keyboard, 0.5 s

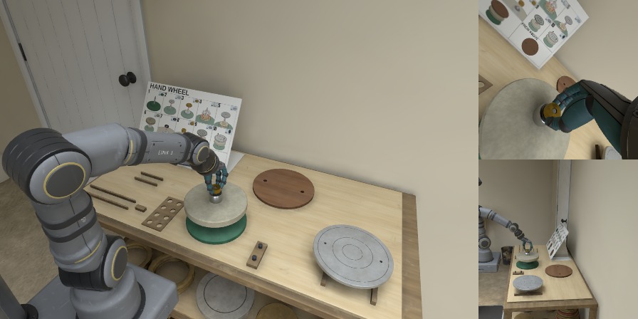R -60 552 693, 0 100 0, 50 1 87, 23, tips 12 21 104, 18 57 106, 3 56 105. Base. Camera 701, 1 55 84, 100 -2 0

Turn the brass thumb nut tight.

> f1 e52 l1 x15 thumb 1 -1 0
